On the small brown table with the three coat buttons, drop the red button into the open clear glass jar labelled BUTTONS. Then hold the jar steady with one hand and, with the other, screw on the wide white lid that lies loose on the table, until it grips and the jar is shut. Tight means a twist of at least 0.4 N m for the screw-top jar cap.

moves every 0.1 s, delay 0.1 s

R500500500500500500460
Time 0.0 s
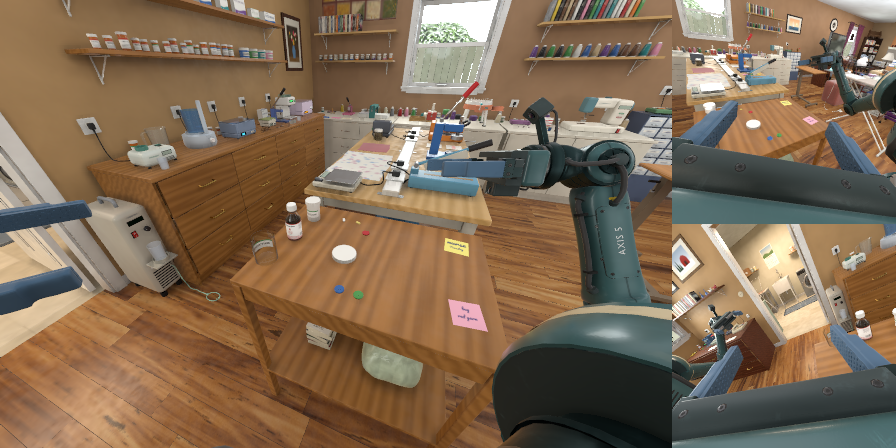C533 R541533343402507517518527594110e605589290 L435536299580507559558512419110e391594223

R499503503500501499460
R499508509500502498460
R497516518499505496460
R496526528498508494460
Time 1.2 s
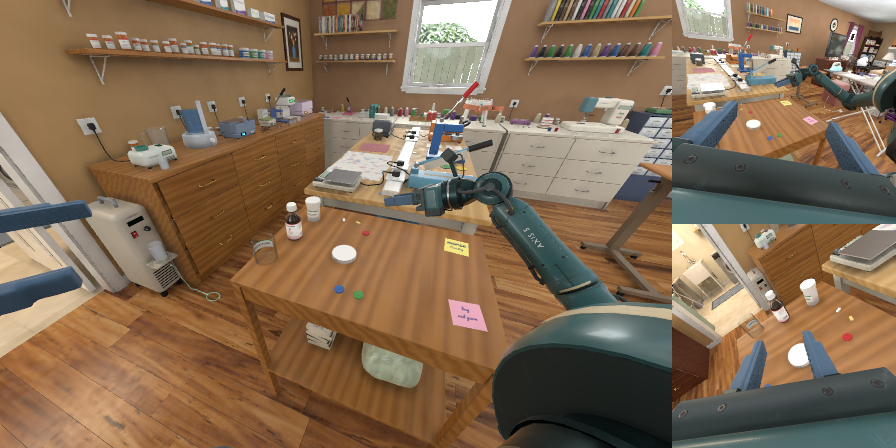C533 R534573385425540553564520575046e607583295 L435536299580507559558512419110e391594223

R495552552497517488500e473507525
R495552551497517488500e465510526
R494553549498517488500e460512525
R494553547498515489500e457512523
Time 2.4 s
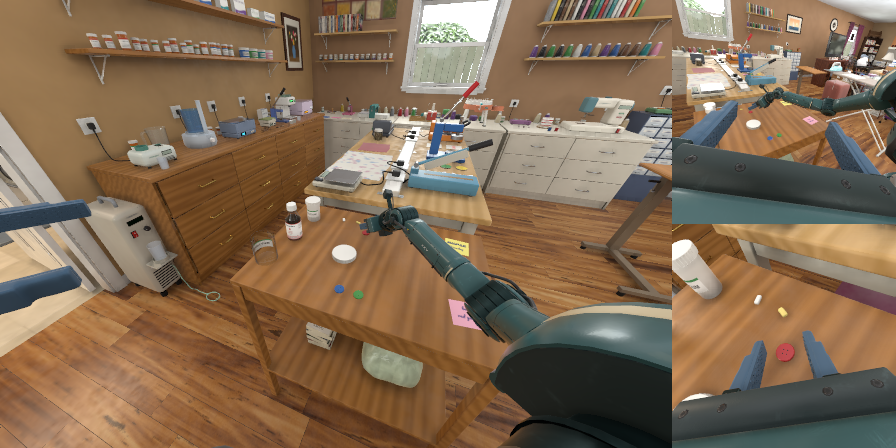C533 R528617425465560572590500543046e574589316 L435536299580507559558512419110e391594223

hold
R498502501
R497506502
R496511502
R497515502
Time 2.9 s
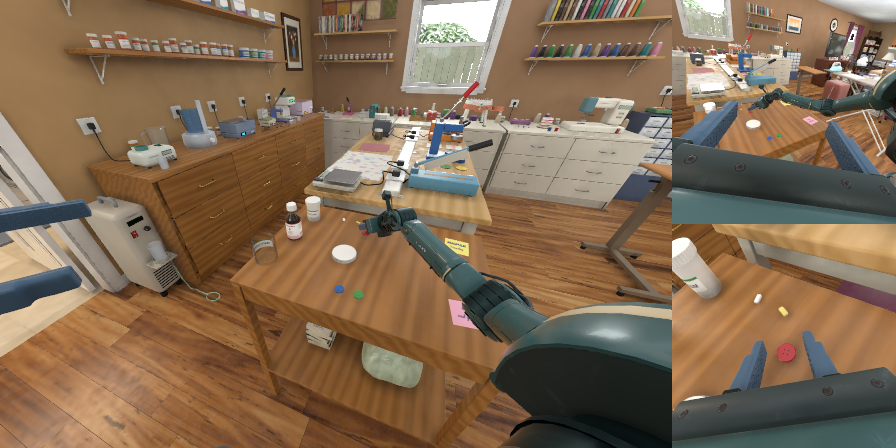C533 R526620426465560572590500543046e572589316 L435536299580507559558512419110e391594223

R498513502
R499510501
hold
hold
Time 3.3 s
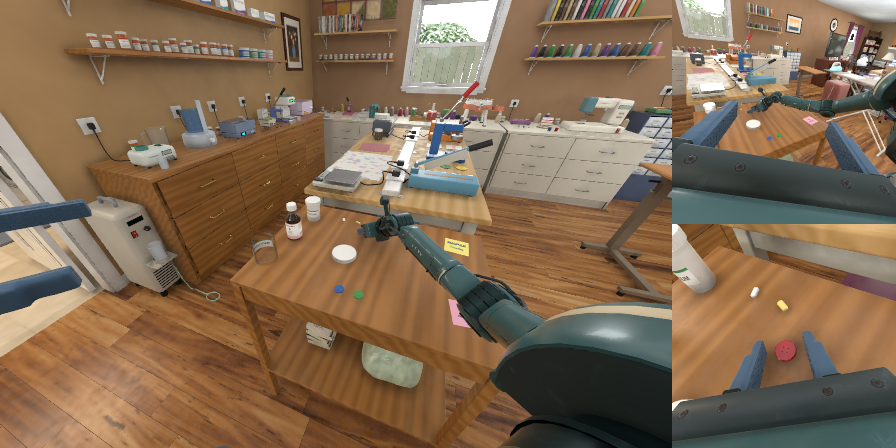C533 R526624427465560572590500543046e571590316 L435536299580507559558512419110e391594224

hold
R500500500500500499467
hold
R500500500
hold
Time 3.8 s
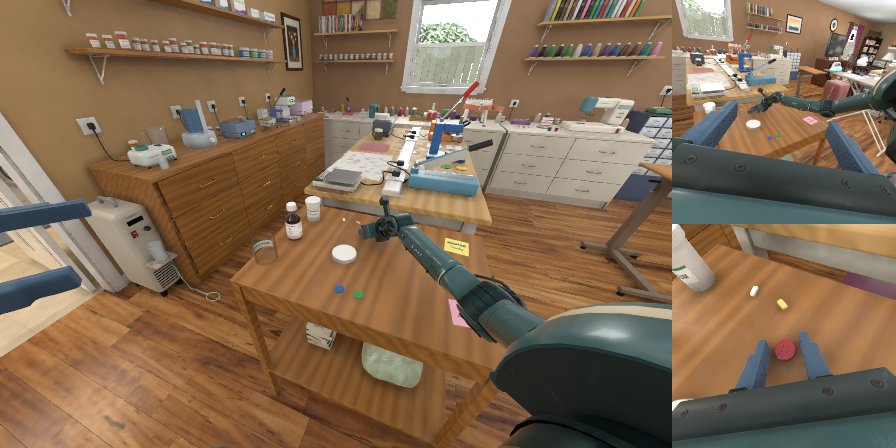C533 R526624427466560572590500543029e571590316 L435536299580507559558512419110e391594223

hold
hold
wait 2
R499494499
R498485499
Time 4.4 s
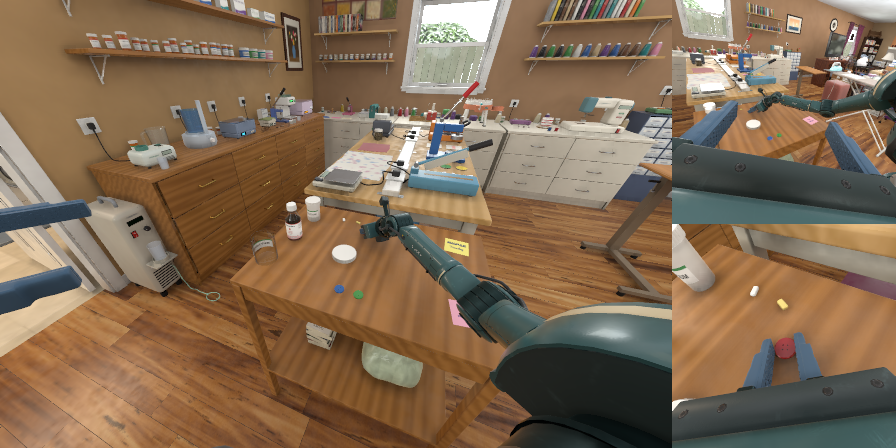C534 R526623426466560572590500543026e571590316 L435536299580507559558512419110e391594223

R496472499
R491461497
R481453493500499501500
R470449488500497501500
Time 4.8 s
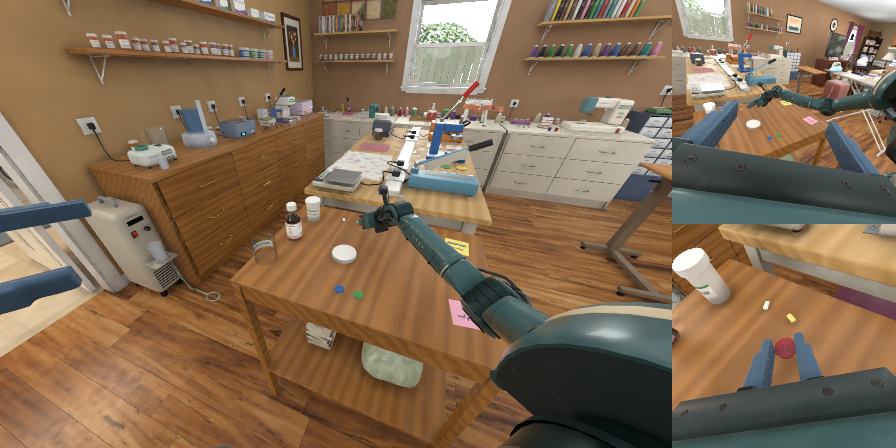C534 R522608425465560572590500543026e573587317 L435536299580507559558512419110e391594223

R457456483500496500500
R447466479500495500500
R440478476500495500500e472502505
R437487475500495500500
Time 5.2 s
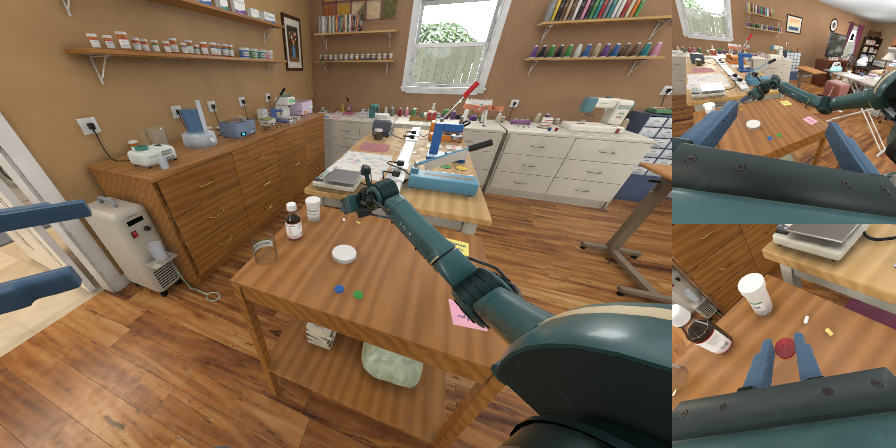C534 R502594416461560570587500549026e566586320 L435536299580507559558512419110e391594223

R435495474500495500500
R436499474500494500500
R436501474499494500500
R436501474500494501500e468496503
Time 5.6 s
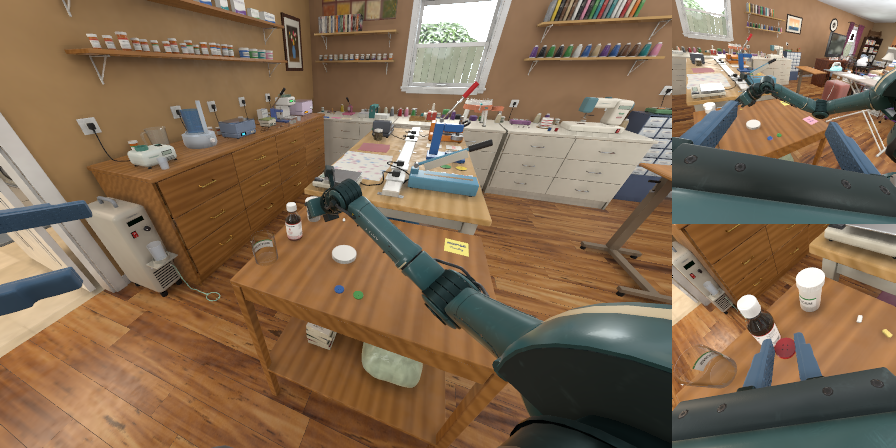C534 R475592405456560567583500556026e551587321 L435536299580507559558512419110e391594223

R437503475500495501500e473489506
R440505476500495500500e473488506
R447508478500495500500e475489504
R458511482500496500500e480492501
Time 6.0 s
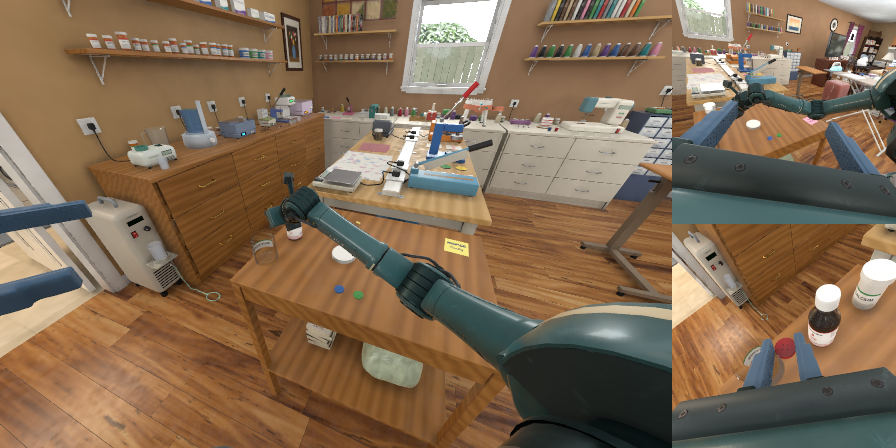C533 R450594394451560563579500561026e540583323 L435536299580507559558512419110e391594223

R473513489e488493501
R485512494500499501500e496495502
R494508498500499501500
hold
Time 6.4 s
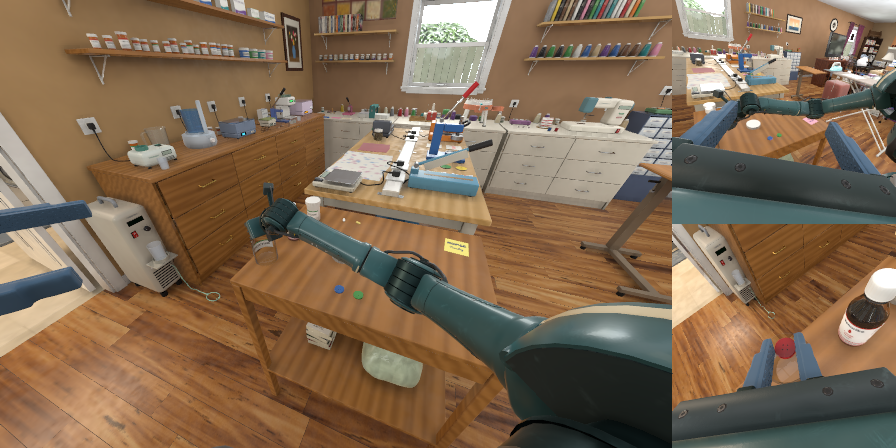C534 R442599391449559562578500563026e537581323 L435536299580507559558512419110e391594223

hold
hold
R500500500500500500520
hold
hold
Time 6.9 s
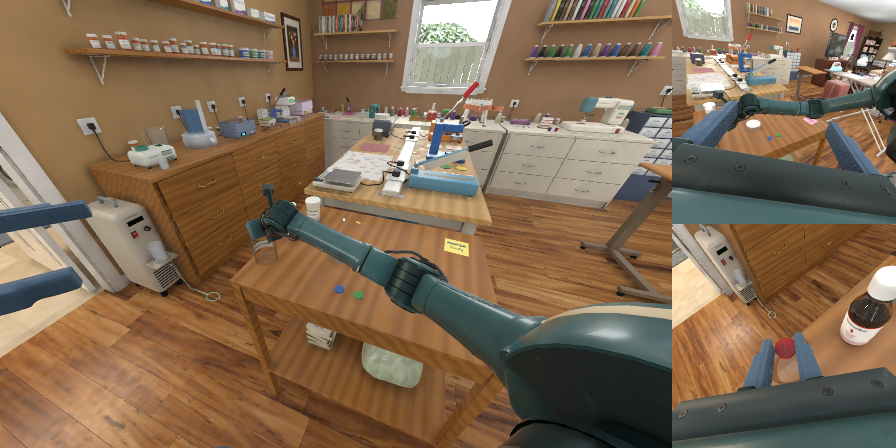C533 R442599391449559562577501563030e537581323 L435536299580507559558512419110e391594223

hold
hold
hold
hold
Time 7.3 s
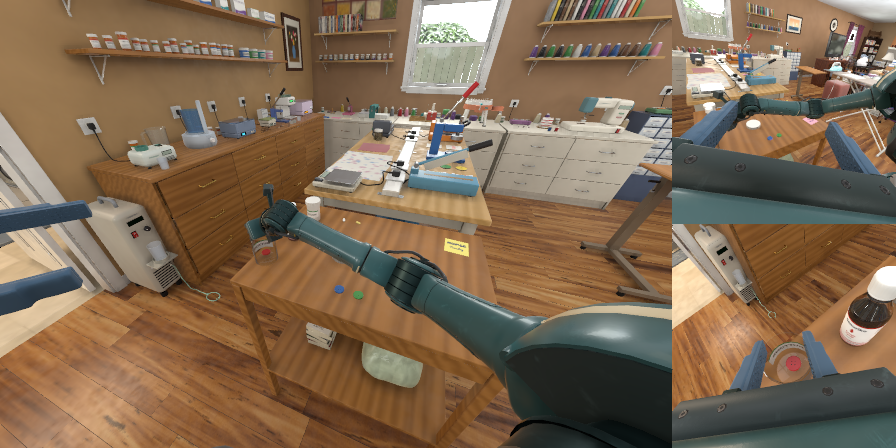C533 R442599391449559562577501563046e537581323 L435536299580507559558512419110e391594223

hold
hold
hold
R501500500500500499540 L500501501500500500484
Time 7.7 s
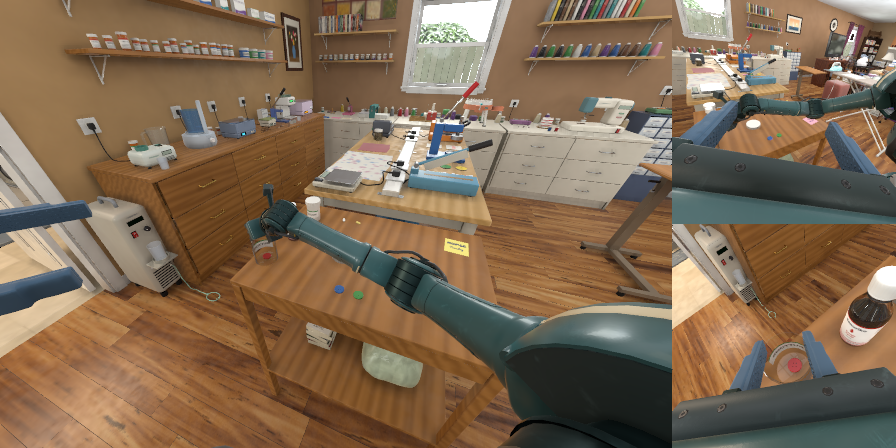C533 R442599391449559562577501563046e537581323 L435536299580507559558512419110e391594223

R503498500500500499540 L500504505500499500500
R507496501500498498540 L501510510499498500500
R514495501501495493540 L501518519498495500500
R521495502502491487533 L502526528497493500500
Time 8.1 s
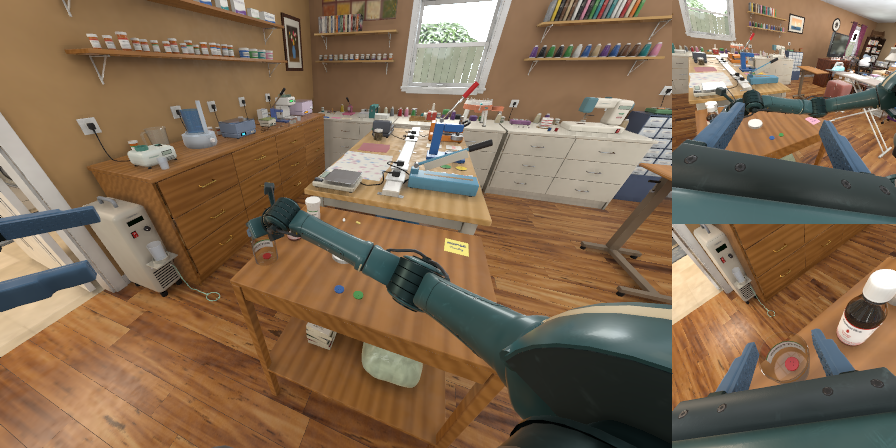C533 R445598391450561561575496566076e539580324 L435540303578508562561511421094e393595223

R528496502502485480500 L502535538497491500500
R536496503501480475500 L502543546497489500500
R543498503501475472500 L502547549496488501500
R548500502500472471500 L502548550496488501500
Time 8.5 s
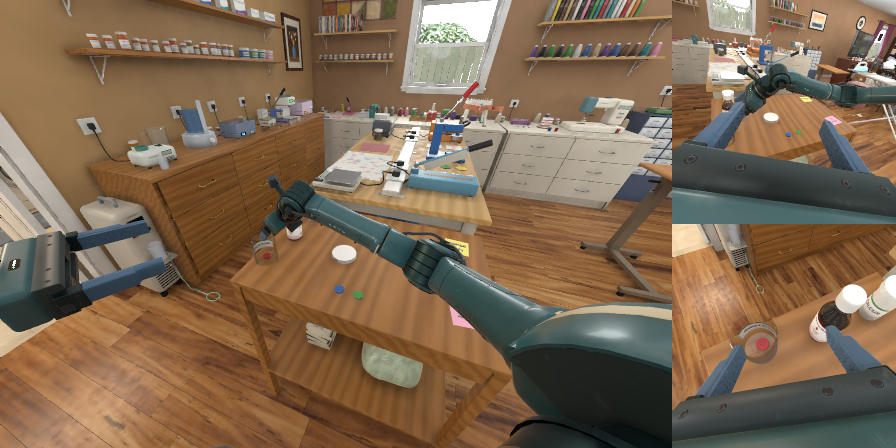C534 R459597392458575551550472582100e548572329 L436557321569511572571507430094e398600225

R552501502499469471500 L502548551496487500500e523514514
R552503503497468472500 L502547551497487500500e526514516
R552506503496467474500 L502548551497487500500
R552511502495466476500 L502548551497487500500
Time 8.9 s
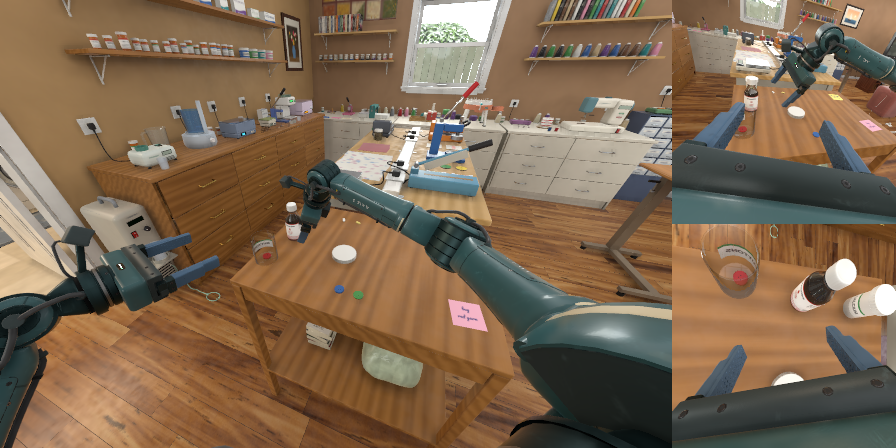C533 R481598394473590533495464593100e557563332 L436577342555515582582504443094e408606232

R549518501494465478500 L502548551496487500500
R544524501492464480500 L502548551497487500500
R535529500491464482500 L502548549497487499500
R527530499490465485500 L503546547498488499500
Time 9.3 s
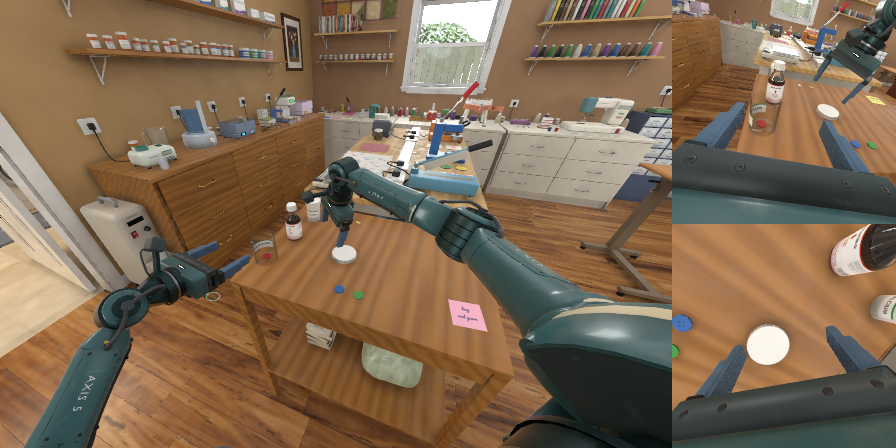C533 R498606395487598516448479583100e559560333 L437595360542519589590502457094e416607239

R518527498491471489500 L504539539498491500500
R513523498492477492500 L505534532498493500500
R507516499495486495500 L503523522
R504511500498493497500 L502515514500498500500
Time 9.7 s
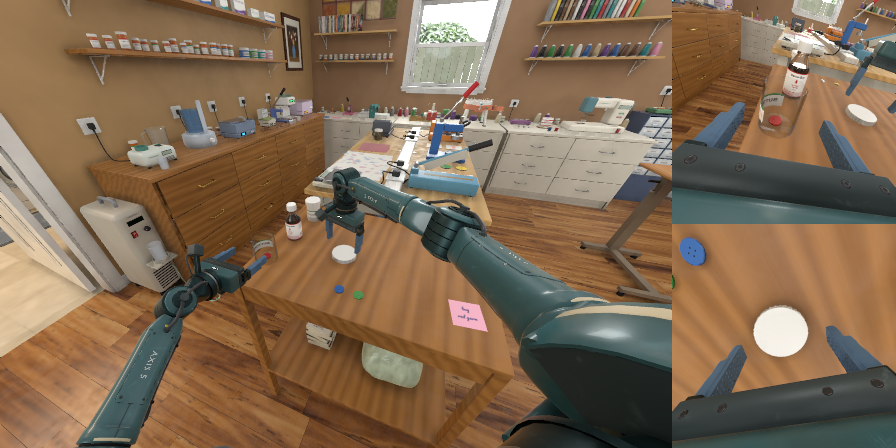C534 R505617394499600500418499557100e551560333 L439611376532521592595500467094e427605251

R502505500500497498500 L500507506
R501502500500499499500
hold
hold
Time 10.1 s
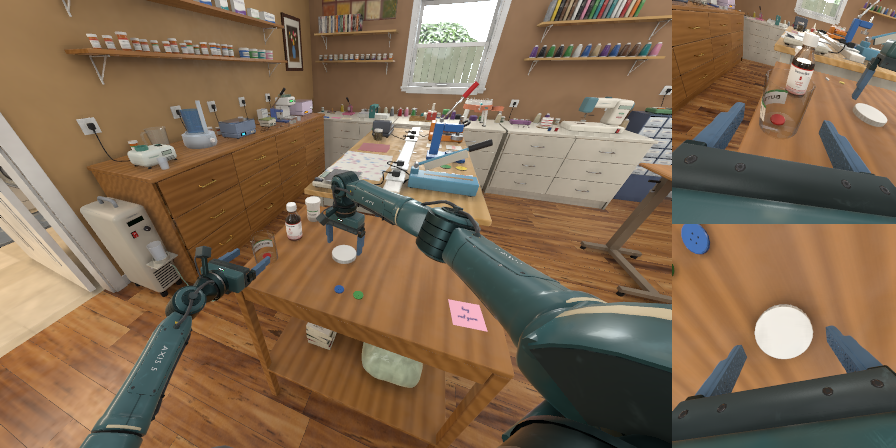C533 R506618394501600500416501555100e550560333 L439613378531520593595500468094e427604252

R500502500500500501495 L501502504
R500504500 L503505508
R500509500 L506509516
R499512500 L508511522
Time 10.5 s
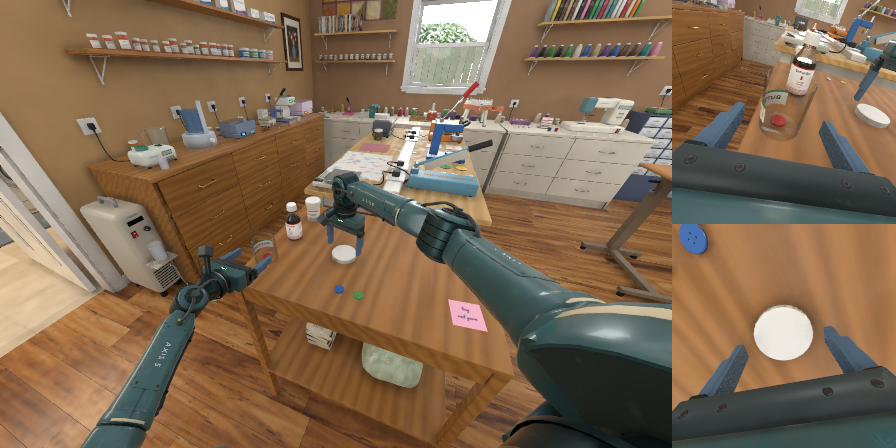C533 R506619394500600500416500555095e550560333 L440615380531521593595500468094e428603253

R500514500 L509509527499499500500
R500513500 L508507527
R499510500 L506504521
R499506500 L505503513
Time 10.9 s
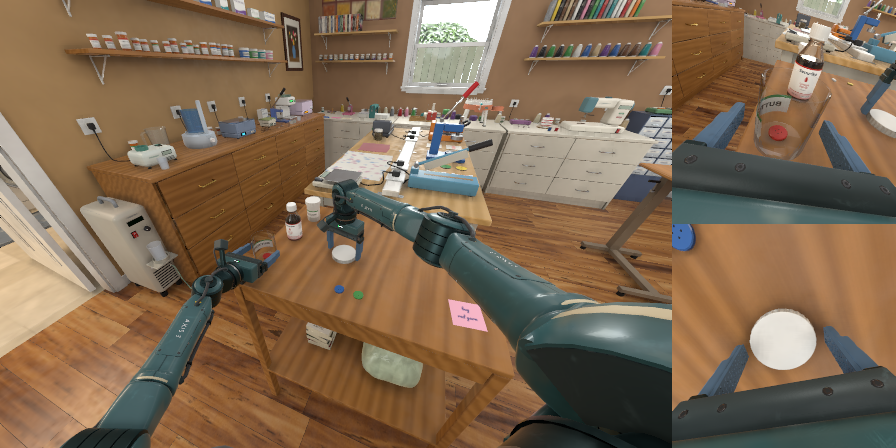C534 R506625394500600500416500554095e548563332 L444618391531521593595499469094e435594267

R500503500 L502502506
hold
L500500500
hold
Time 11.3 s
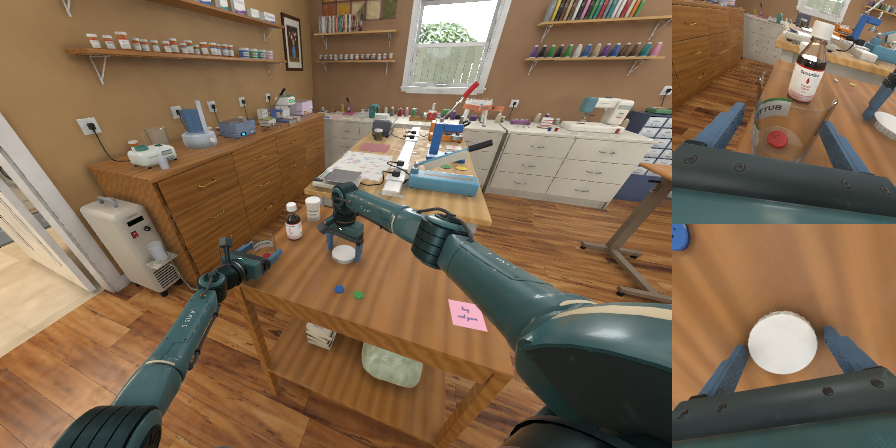C533 R506626394500600500416500554095e548563332 L444619393531521593595499469094e436591269

L500500500
R500500500500500500467 L500500500500500500460
hold
hold
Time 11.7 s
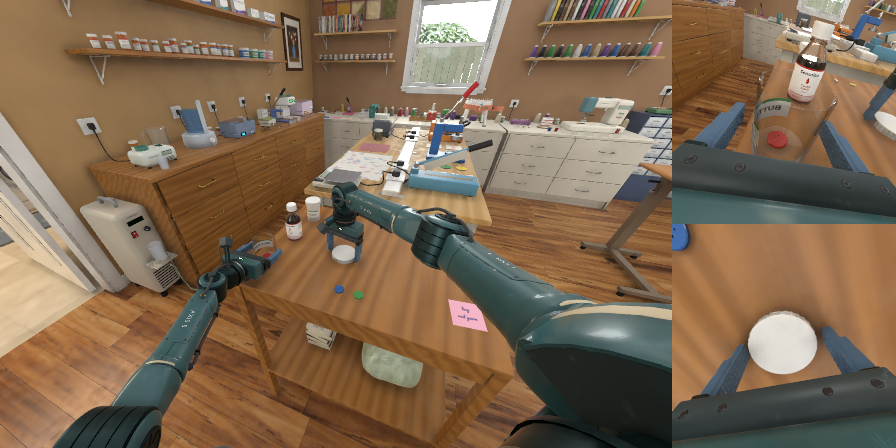C533 R506626394500600500416500554087e548563332 L444619393531521593595500469089e436592269

hold
hold
hold
hold
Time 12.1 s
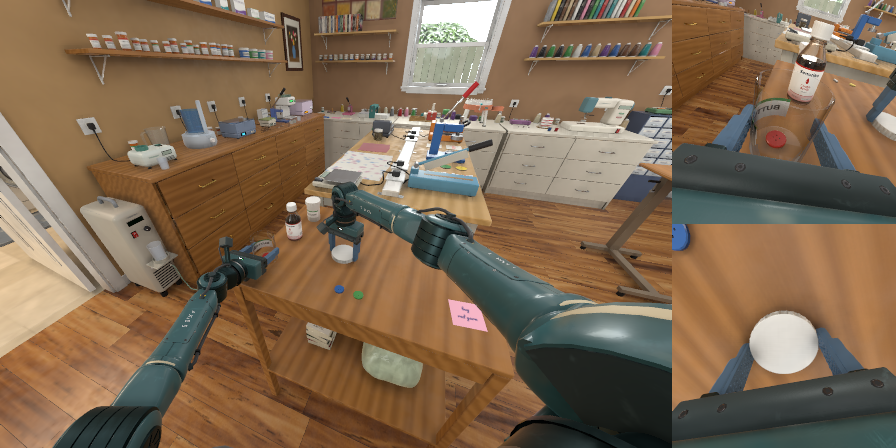C533 R506626394500600500416500554078e548563332 L445619393531521593595500469071e436592269

hold
R500498500 L502500498
R500495500 L504499495
R500490500 L508499490
R500487500 L511498485e498519482
R498482499 L515497481
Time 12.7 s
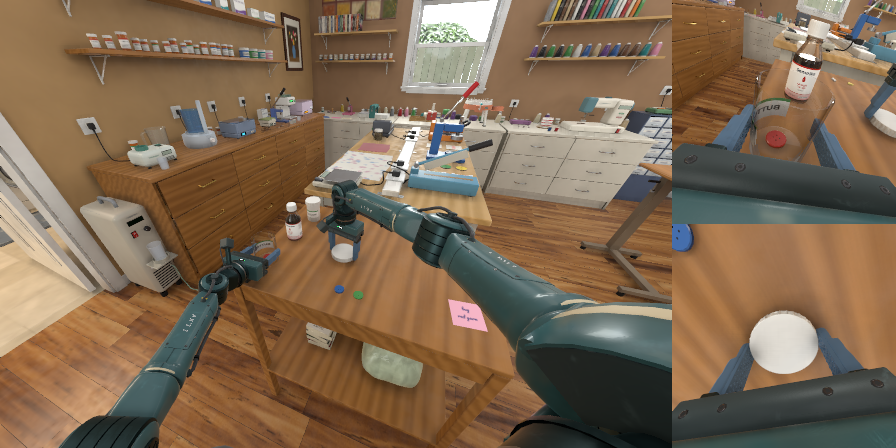C534 R506624394500600500416500554078e549562332 L446619391531521593595500469071e435595266

R495479497 L518497479
R491479496 L518499478
R489481495 L518499478
R488485495 L516500480
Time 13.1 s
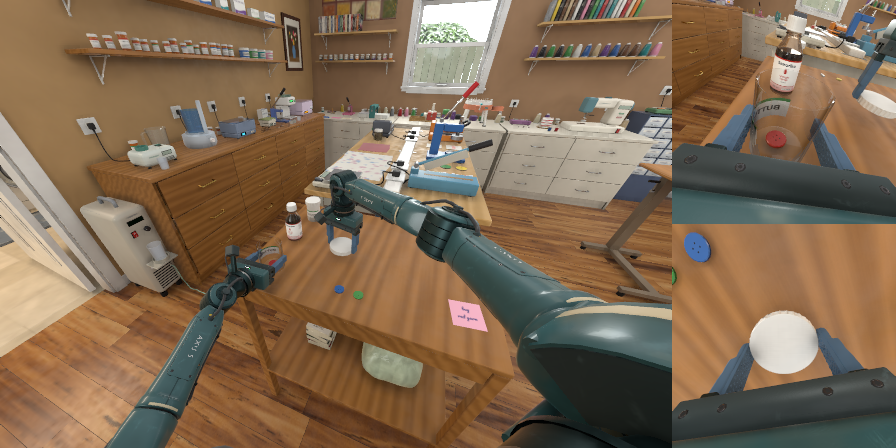C533 R504616393500600500416500555078e550559333 L453618382530522593595500469071e436603257

R489489495 L514500483
R492494496 L509501488
R495496497 L506501492
hold
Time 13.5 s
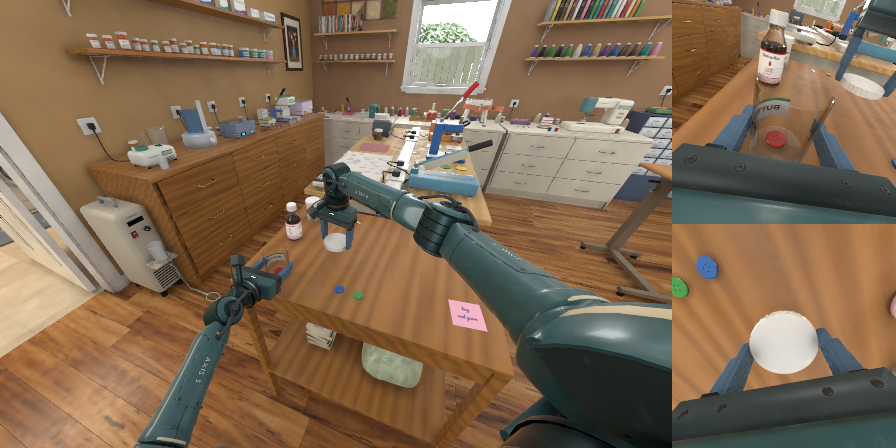C534 R499611391500600500416500555078e548557334 L459619375530522593595500469071e440609249

R499499500
L501499500
hold
hold
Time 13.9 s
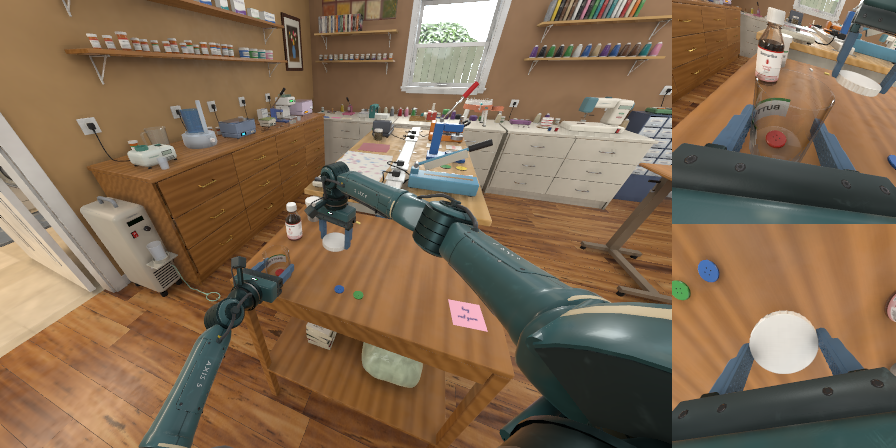C534 R499611391500600500416500555078e548557334 L459619374531522593595500469071e441609249

R499494499
R497487499500499500500
R492476496500493500500
R485469492500486500500
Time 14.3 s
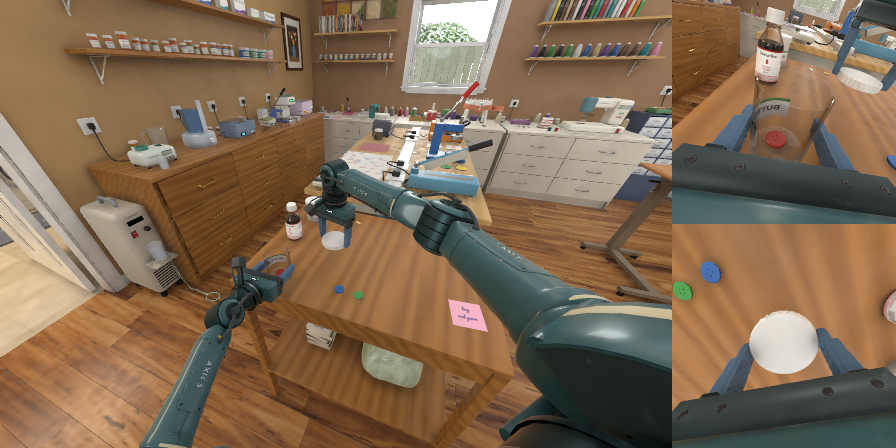C534 R498608391500600500416500554078e548556334 L459619374531522593595500469071e440609248

R471469486500480500500
R458475480500475500500
R449486476500472500500
R447494475500472500500
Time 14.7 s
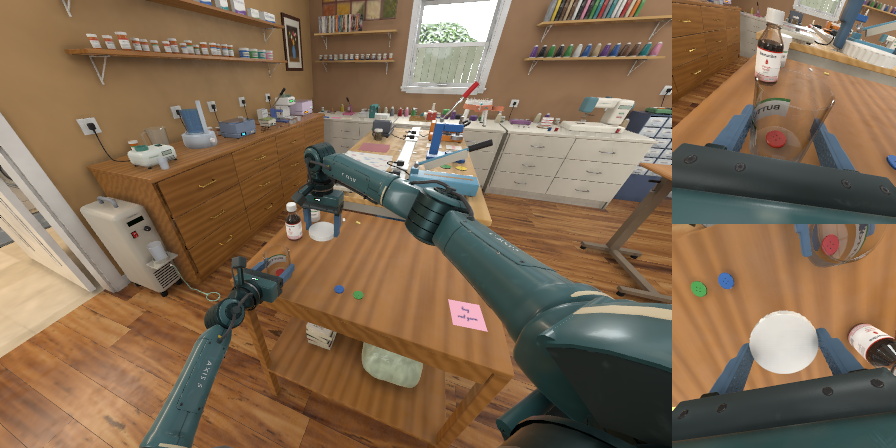C534 R487597385500600500405500530078e542551334 L459619374530522593595500469071e440609249

R448501475500473500500
R449504477500473501500
R459509482500477501500
R471512486500482500500 L500500500
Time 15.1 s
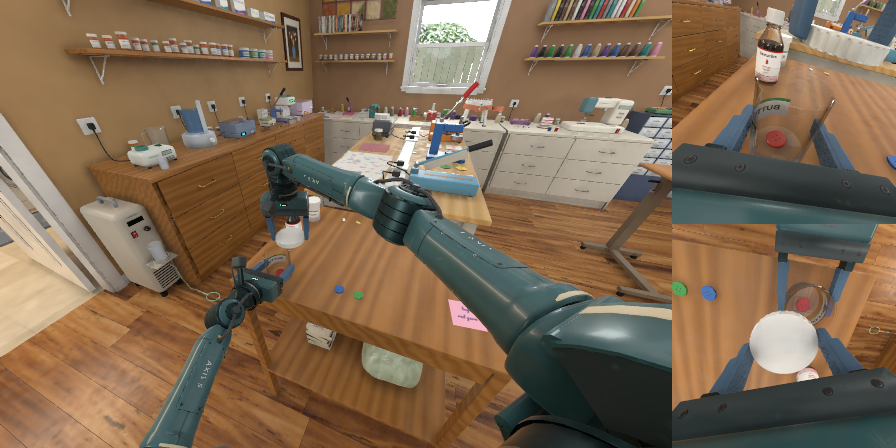C533 R464596374500600500401500486078e524549329 L459619374530522593595500469071e441609249

R485513493500490500500
R494511497
hold
R500502500
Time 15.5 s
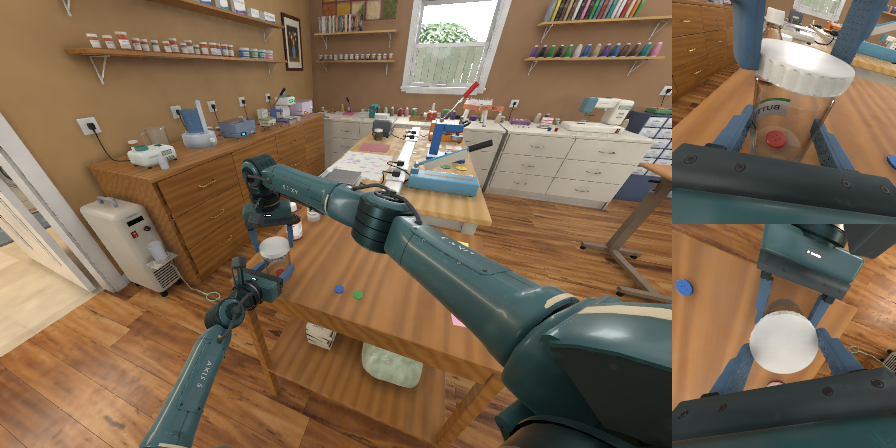C534 R458601371500600500404500474078e520550328 L459619374530522593595500469071e440609249

hold
hold
hold
R501502499
R502503499
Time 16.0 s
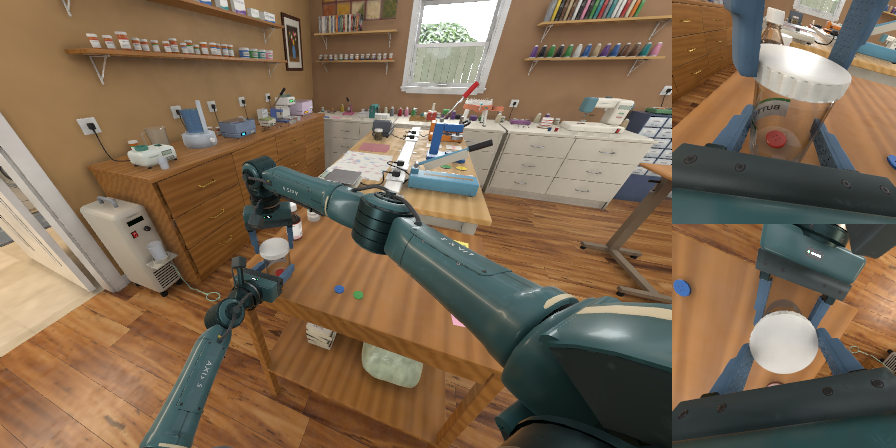C534 R458602371500600500403500474078e520551328 L459619374530522593595500469071e440609249

R502504499
R501504500
R501505500
R500504500
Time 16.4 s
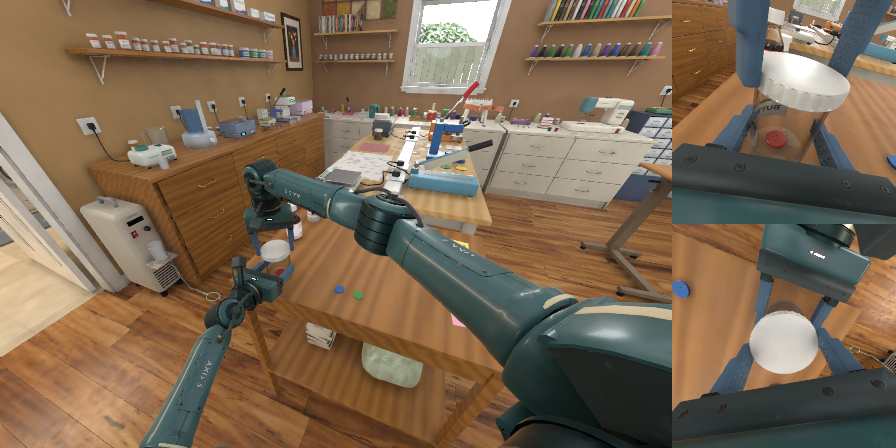C534 R459603371500600500403500474078e521551328 L459619374530522593595500469071e440609249

R500504500
R500504500
R500503500
R500502500
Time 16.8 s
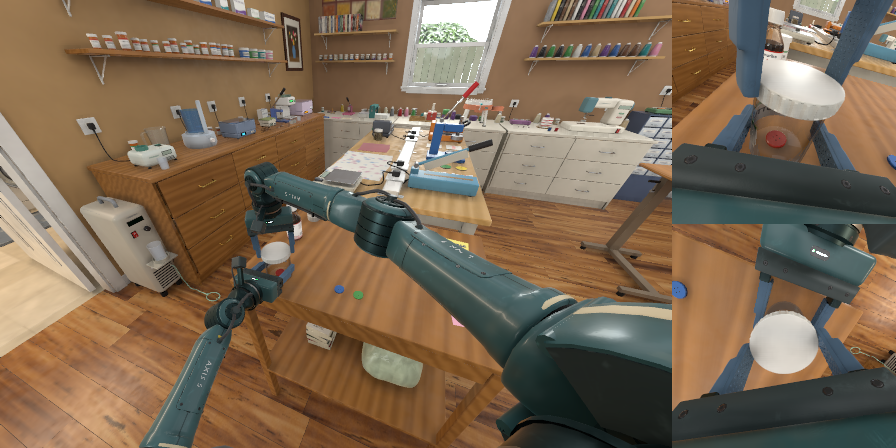C534 R458605371500600500403500474078e521552328 L460619374531522593595500469071e440609249

hold
R500500500500499500500
R500500500
hold
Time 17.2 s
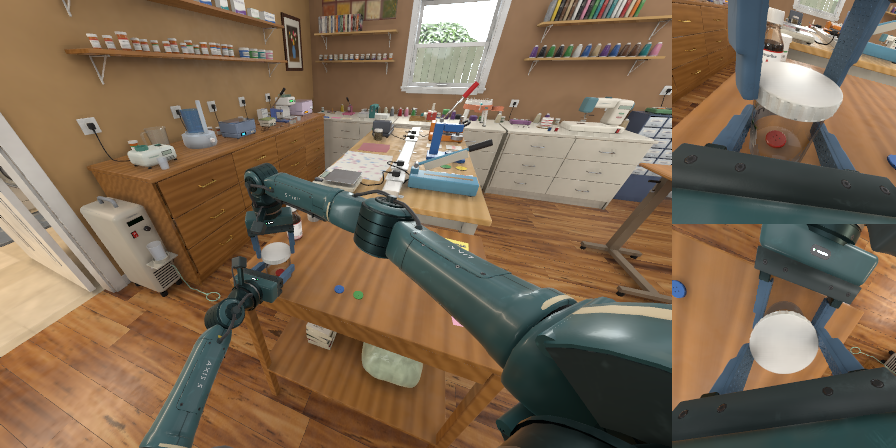C534 R459605371500600500404500473078e521552328 L459619374530522593595500469071e441609249

R500500500500502500500
R500501500500514500500
R500502500500527500500
R500503500500538500500
